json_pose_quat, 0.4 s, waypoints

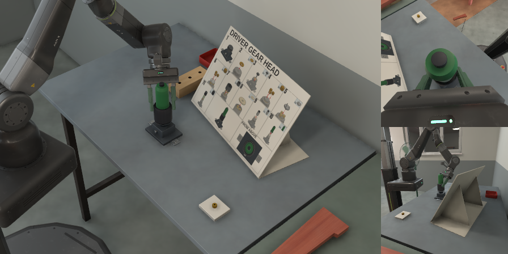R 446 -246 891, -47 -40 -78, -65 76 0, 58. Base. Camera -607 -1080 2022, 61 42 -67, 57 -82 0
{"arm": {"position": [0.446, -0.246, 0.891], "rotation": [0.310, 0.325, -0.886, 0.114], "gripper": 0.058}, "base": [0.000, 0.000, 0.000]}

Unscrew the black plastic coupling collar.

{"arm": {"position": [0.445, -0.245, 0.892], "rotation": [0.263, 0.571, -0.750, 0.204], "gripper": 0.048}}
